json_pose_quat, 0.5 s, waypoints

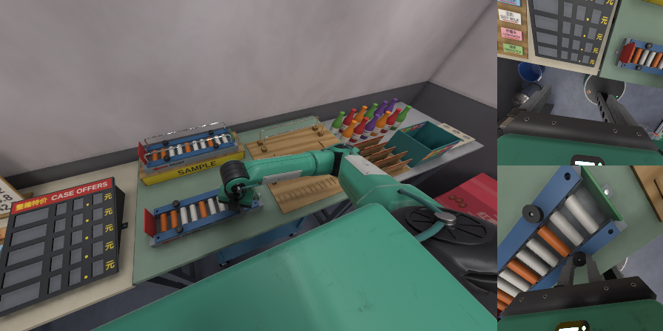R 393 -90 894, 0 1 -100, -54 -84 -1, 23. L 351 415 1173, 0 0 -100, 0 -100 0, 110. Base. Head -22 50. Camera 124 -24 1475, 60 -24 -77, -37 -93 0
{"right": {"position": [0.393, -0.090, 0.894], "rotation": [0.003, -0.959, 0.282, 0.000], "gripper": 0.023}, "left": {"position": [0.351, 0.415, 1.173], "rotation": [0.002, 1.000, 0.000, -0.001], "gripper": 0.110}, "base": [0.000, 0.000, 0.000], "head": [-0.384, 0.871]}

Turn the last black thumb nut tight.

{"right": {"position": [0.396, -0.096, 0.894], "rotation": [0.001, -0.956, 0.293, -0.005], "gripper": 0.038}, "left": {"position": [0.352, 0.413, 1.173], "rotation": [0.001, 1.000, 0.000, -0.001]}, "base": [0.000, 0.000, -0.001], "head": [-0.383, 0.871]}
